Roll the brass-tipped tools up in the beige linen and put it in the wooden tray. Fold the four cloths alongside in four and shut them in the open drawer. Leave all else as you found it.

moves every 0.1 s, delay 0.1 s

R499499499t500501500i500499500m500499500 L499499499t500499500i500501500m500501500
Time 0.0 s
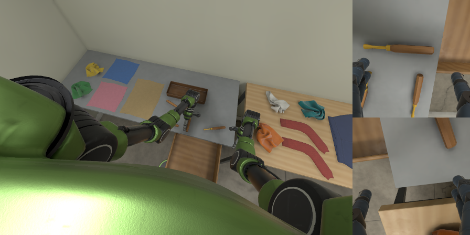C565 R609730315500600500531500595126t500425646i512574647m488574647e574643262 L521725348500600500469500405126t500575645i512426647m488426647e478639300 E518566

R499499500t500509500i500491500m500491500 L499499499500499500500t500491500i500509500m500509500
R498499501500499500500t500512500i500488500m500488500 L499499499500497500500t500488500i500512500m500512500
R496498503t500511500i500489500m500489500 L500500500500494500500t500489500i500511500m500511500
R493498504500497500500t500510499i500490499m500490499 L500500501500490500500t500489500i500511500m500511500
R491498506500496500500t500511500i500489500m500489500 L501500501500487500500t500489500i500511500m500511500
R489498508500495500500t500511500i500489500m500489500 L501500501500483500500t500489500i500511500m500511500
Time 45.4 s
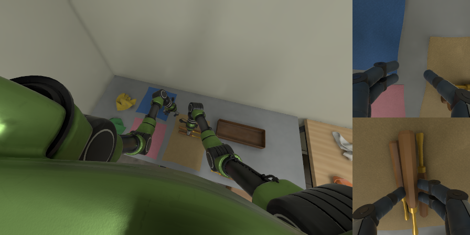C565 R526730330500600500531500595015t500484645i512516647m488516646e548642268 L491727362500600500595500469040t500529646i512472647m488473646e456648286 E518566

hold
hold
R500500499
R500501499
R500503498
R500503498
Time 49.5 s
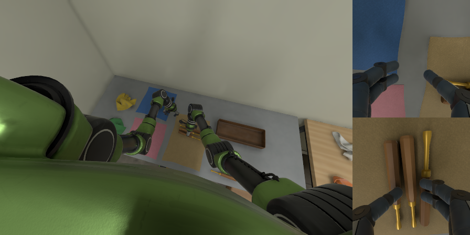C565 R526735331500600500531500595027t500478645i512522647m488522646e547640272 L491727362500600500595500469040t500529646i512472647m488473646e457648286 E518566

R501497498501500500500t500501500
R501492497502500500500
R502485496504500499500
R505479492505500499500t500499500m500499500
R511482482505500498500
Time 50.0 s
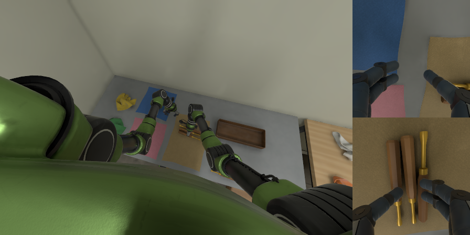C565 R526732330501600503531497595027t500478645i512522647m488523647e548642268 L491727362500600500595500469040t500529646i512472647m488473646e456648286 E518566

R517488473505500498500
R522494467505500498500
R524497465504500499500
R524498464503500499500
R524498464503500499500
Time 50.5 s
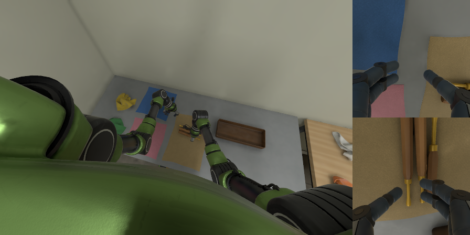C565 R533728319503600510531490595027t500477645i512522647m488522646e553648250 L491727362500600500595500469040t500529646i512472647m488473646e456648286 E518566

R524499464
R524499464502500499500
R524499464502500499500
R524499464503500499500
R524499465503500499500
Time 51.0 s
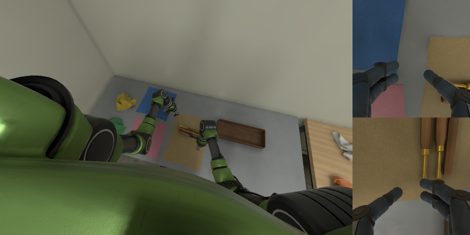C565 R544728303504599513531486594027t500477645i512522647m488522646e557651228 L491727362500600500595500469040t500529646i512472647m488473646e456648287 E518566

R524500465503500499500
R524500465
R525500465501500499500
R525500466
R525500466
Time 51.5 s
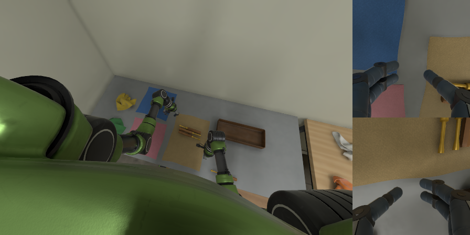C565 R554728290504599516531483594027t500477645i512522647m488522646e557650215 L491727362500600500595500469040t500529646i512472647m488473646e456648287 E518566

R525500466
R525501465
R525501466499501499500
R525501466
R525501466499501500500
